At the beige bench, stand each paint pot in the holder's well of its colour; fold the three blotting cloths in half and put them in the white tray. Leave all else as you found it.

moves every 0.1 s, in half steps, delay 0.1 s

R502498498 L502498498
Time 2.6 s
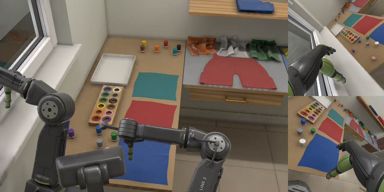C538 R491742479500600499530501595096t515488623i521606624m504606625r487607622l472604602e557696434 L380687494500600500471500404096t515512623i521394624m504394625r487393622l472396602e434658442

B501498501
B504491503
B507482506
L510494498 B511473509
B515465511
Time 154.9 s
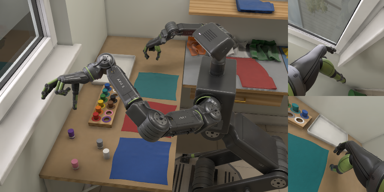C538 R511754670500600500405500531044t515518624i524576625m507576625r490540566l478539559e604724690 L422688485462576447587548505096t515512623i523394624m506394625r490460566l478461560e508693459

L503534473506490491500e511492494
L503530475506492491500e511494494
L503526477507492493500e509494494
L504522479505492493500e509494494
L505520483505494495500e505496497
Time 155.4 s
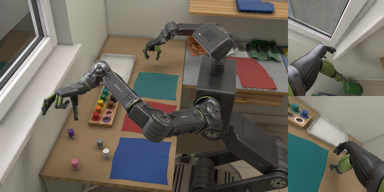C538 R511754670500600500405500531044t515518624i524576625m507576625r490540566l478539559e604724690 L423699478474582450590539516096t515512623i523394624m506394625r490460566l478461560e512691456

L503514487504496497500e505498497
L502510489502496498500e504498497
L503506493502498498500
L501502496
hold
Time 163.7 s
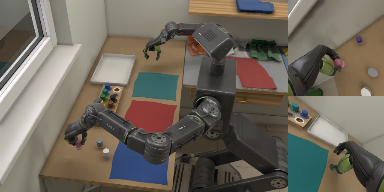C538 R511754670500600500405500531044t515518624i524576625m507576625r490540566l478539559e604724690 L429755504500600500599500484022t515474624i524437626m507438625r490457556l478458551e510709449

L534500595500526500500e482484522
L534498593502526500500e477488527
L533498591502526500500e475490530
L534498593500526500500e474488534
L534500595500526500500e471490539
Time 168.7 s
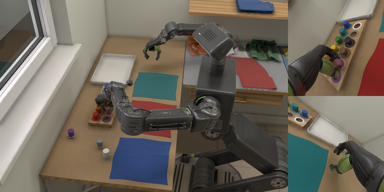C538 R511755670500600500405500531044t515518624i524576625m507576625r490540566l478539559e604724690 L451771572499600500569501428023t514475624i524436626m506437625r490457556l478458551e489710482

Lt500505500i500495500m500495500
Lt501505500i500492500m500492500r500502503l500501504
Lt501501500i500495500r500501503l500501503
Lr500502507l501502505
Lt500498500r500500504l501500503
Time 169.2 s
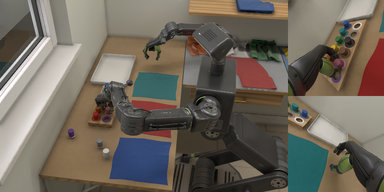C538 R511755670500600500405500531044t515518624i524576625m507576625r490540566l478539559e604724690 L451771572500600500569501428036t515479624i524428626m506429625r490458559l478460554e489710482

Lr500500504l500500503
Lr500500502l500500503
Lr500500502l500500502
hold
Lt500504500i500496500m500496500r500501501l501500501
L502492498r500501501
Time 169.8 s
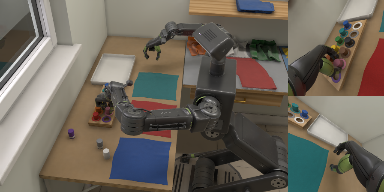C538 R511755670500600500405500531044t515518624i524576625m507576625r490540566l478539559e604724690 L451771572500600500569501428034t515478624i524428626m506428625r490459565l478460558e489710482

L502482498
L502468498r500500501l500501501
L499456496500498500500t500501500
L494454489500494500500
L486456480500490502500
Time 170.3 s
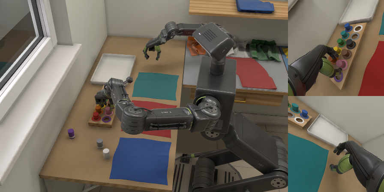C538 R511755670500600500405500531044t515518624i524576625m507576625r490540566l478539559e604724690 L451764572500600500570501429042t515482624i524424626m506424625r490460566l478461560e490706482

L477468468500482502500
L467480458503476504500
L461492449503470505500e512492477
L456498446503468505500e510492480
L456498444503466505500
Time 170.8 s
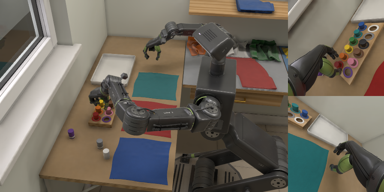C538 R511755670500600500405500531044t515518624i524576625m507576625r490540566l478539559e604724691 L442758562496600502583504445043t515482624i524424626m506424625r490460566l478461560e493704476

L454498444501466506500
L456500444501466506500
L454502446501468506500
L455506448501470506500
L453510452501470506500
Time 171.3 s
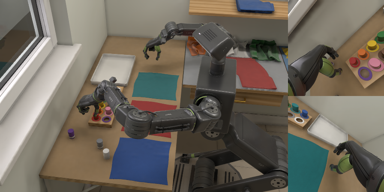C538 R511755670500600500405500531044t515518624i524576625m507576625r490540566l478539559e604723690 L431758549491600502595509470043t515482624i524424626m506424625r490460566l478461560e494705473

L452512455501472506500e497506505
L453516461501476506500e495506507
L456516466501480506500e494508509
L463514471501484504500
L475510479498488502500
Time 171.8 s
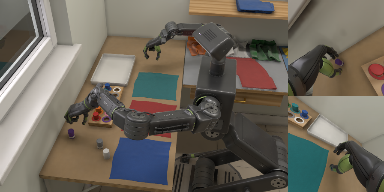C538 R511755670500600500405500531044t515518624i524576625m507576625r490540566l478539559e604724690 L417763537486599501599514495043t515482624i524424626m506424625r490460566l478461560e493708474

L485504487498492502500
L494500493500496502500
hold
hold
hold
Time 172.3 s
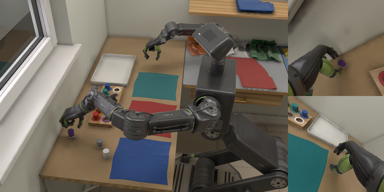C538 R511755670500600500405500531044t515518624i524576625m507576625r490540566l478539559e604724690 L413764535485599500599515500043t515482624i524424626m506424625r490460566l478461560e492708475

L498502498
L491508498
L485514495
L482520493
L485524495
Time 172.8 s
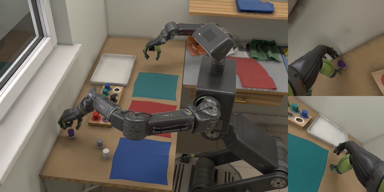C538 R511755670500600500405500531044t515518624i524576625m507576625r490540566l478539559e604724690 L411766534485599500599515500043t515482624i524424626m506424625r490460566l478461560e492710476

L491528496
L495526497
L500524498
L502516500
L502510498
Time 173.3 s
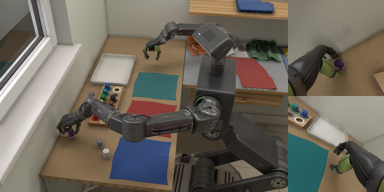C538 R511755670500600500405500531044t515518624i524576625m507576625r490540566l478539559e604724690 L409774534485599500599515500043t515482624i524424626m506424625r490460566l478461560e490714477

hold
hold
hold
Lt500495500i500506500m500505500
hold
Lt500495500i500506500m500505500
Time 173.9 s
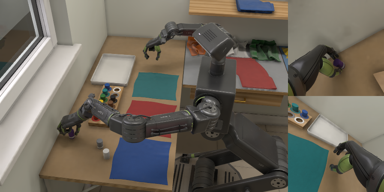C538 R511755670500600500405500531044t515518624i524576625m507576625r490540566l478539559e604724690 L409774534485599500599515500037t515480624i524428626m506427625r490460566l478461560e490714477

Lt500496500i500507500m500505500
Lt500496500i500506500m500505500
Lt500496500i500507500m500505500
Lt500501500m500505500
Lt500501500i499501499m500505500
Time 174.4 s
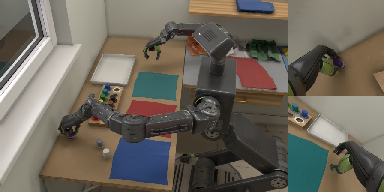C538 R511755670500600500405500531044t515518624i524576625m507576625r490540566l478539559e604724690 L409774534485599500599515500025t515475625i524436626m506435625r490460566l478461560e490714477

Lm500505500
Lm500505500
Lt500497500m500501500
Lt501492499i500503500m500501499r500500499l501500499
Lt501490498i500504499m500502498r500500497l501500497
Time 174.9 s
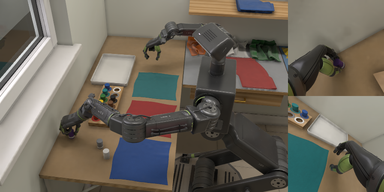C538 R511755670500600500405500531044t515518624i524576625m507576625r490540566l478539559e604724690 L409774534485599500599515500023t515476625i523436625m506439626r490460566l479461560e490714477

Lm500504498
Lt500491498i499505499r500500497l501500497
Lt500490498i499506499m500505498r500500497l501500497
Lr500500497
Lr500500497l500500498
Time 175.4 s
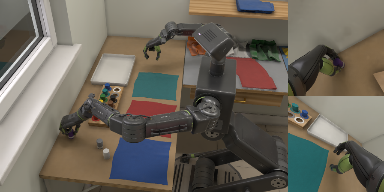C538 R511755670500600500405500531044t515518624i524576625m507576625r490540566l478539559e604724690 L409774534485599500599515500021t515475624i524437626m506440625r490460561l479461555e490714477

Li499505498r500500497l500500498
L502494500
L502488500r500499498l500499498
L502474500
L502458498e505478497
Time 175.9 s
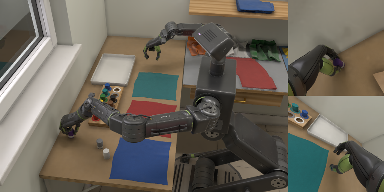C538 R511755670500600500405500531044t515518624i524576625m507576625r490540566l478539559e604724690 L409773534485599500599515500021t515475625i524437625m506440625r490459558l479460552e490714477

L502444498t501490498r499499499l500499499e507470496
L504436499e507470496
L511440504500506500500e509476492
L521450512500512500500m500504499r500499499l500499499e512478487
L535464521500518500500e513482483
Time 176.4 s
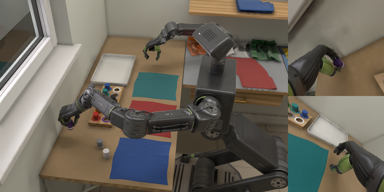C538 R511755670500600500405500531044t515518624i524576625m507576625r490540566l478539559e604723690 L411759535485599500599515497021t515475625i524437625m506440625r490458557l478459551e492708476

L551476530500524500500e516486476
L565488536500530500500
L570494541502534500500
L570498543502534500500t501489497m500504498r500499500
L570500543500534500500t501487497i499506499m500505498
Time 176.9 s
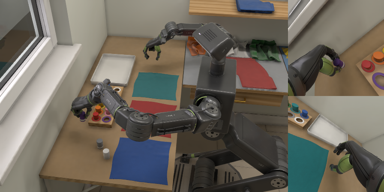C538 R511755670500600500405500531044t515518624i524576625m507576625r490540566l478539559e604724690 L426755545485599505595516472021t515475625i524437625m506440625r490458556l478458551e495705470

L572498542500536500500
L572498542502536500500i499507498e510492488
L565502540502532500500t502486496m500506497e505494495
L558506535500528500500
L546516527500522498500
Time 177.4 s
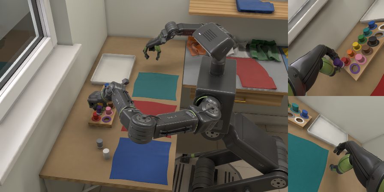C538 R511754670500600500405500531044t515518624i524576625m507576625r490540566l478539559e604724690 L444755556486599509581516444020t515474624i524437625m506440625r490457556l478458550e498704467

L530524518502516498500i499507498
L517530511m499505498
L507532503
L502528500500502500500
L500520498
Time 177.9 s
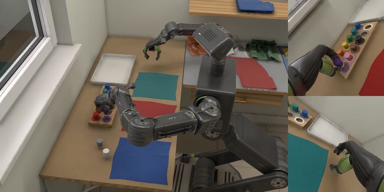C538 R511755670500600500405500531044t515518624i524576625m507576625r490540566l478539559e604724690 L450763560488599510576516437020t515474624i524437625m506441625r490457556l478458550e496708467

L499510496
hold
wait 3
L500500498
L500504498
L500506498
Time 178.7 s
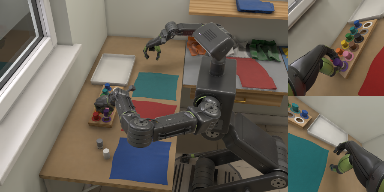C538 R511755670500600500405500531044t515518624i524576625m507576625r490540566l478539559e604724690 L450765560488599510575516436020t515474624i524437625m506441625r490457556l478458550e496709467

L500506498
L502506498t500486496i499508497
L502508498
L502508498
L500508498
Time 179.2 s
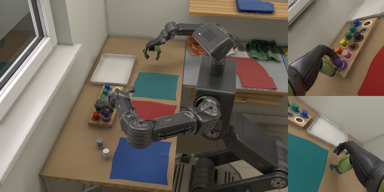C538 R511755670500600500405500531044t515518624i524576625m507576625r490540566l478539559e604724690 L450768560488599510575516436020t514474624i524438625m506441625r490457556l478458550e496711467

L500508498
L502508500
L502508500
L502506498
L500504498
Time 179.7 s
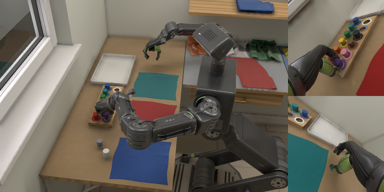C538 R511755670500600500405500531044t515518624i524576625m507576625r490540566l478539559e604724690 L450770560488599510575516436020t514474624i524438625m506441625r490457556l478458550e495712467

hold
L500500500
L502500498
L502502498t502486497
hold
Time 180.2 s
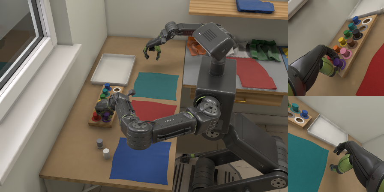C538 R511755670500600500405500531044t515518624i524576625m507576625r490540566l478539559e604724690 L450771560488599510575516436020t514474624i524438625m506441625r490457556l478458550e495713467

hold
hold
Lt501493499i499504499m500502499
Lt500500499i500501500m500501500
Lt500502500i500498500m500498500
Lt500503500i500496500m500496500
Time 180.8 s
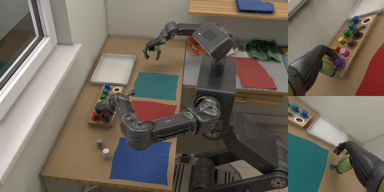C538 R511755670500600500405500531044t515518624i524576625m507576625r490540566l478539559e604724690 L450771560488599510575516436023t514477624i524437625m506440625r490457556l478458550e495713467

Lt500505500i500493500m500489500r500501502l500501501
Lt500503500i500494500m500490500r500500504l501502505
Lt501499500r500501504l500501504
Li500498500r500503504l501502504
Lr500502504l501501504
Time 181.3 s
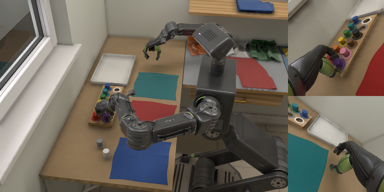C538 R511755670500600500405500531044t515518624i524576625m507576625r490540566l478539559e604724690 L450771560488599510575516436034t515478624i524429625m506429625r490459561l478460555e495713467

Lr500501505l501500504
hold
Ll500500502
hold
L500496498t500506500i500494500m500494500e500492502
L500488498
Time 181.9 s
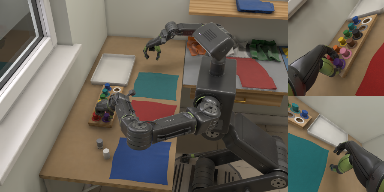C538 R511755670500600500405500531044t515518624i524576625m507576625r490540566l478539559e604724690 L450771560488599510575516436034t515478624i524429625m506428625r490460566l479461560e495713467

L502476500
L502462498
L502454491500496500500
L502452481500494498500
L503462465497488496500
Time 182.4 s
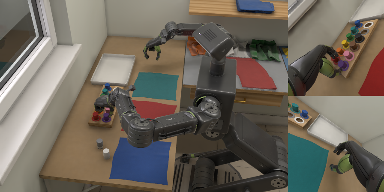C538 R511755670500600500405500531044t515518624i524576625m507576625r490540566l478539559e604724690 L450762558488599510577515438046t515484624i524423625m506423625r490460566l479461560e497708466

L503474444497482495500e523480475
L504488430494476491500e528488466
L505498417494472489500e531498461
L505504415494472491500e532504459
L504506420494476491500
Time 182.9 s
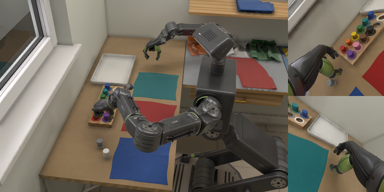C538 R511754670500600500405500531044t515518624i524576625m507576625r490540566l478539559e604724690 L451759539494600504589507456046t515484624i524423625m506423625r490460566l479461560e505706456

L501510424496478493500
L498512431497482495500
L497512437497486496500
L497510445499490496500
L497508458500492498500
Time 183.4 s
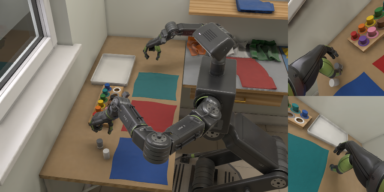C538 R511754670500600500405500531044t515518624i524576625m507576625r490540566l478539559e604724690 L451762521499600501595501470046t515484624i524423625m506423625r490460566l479461560e512710447

L496506472498494498500
L499504486
L499500494
hold
L500498500
hold
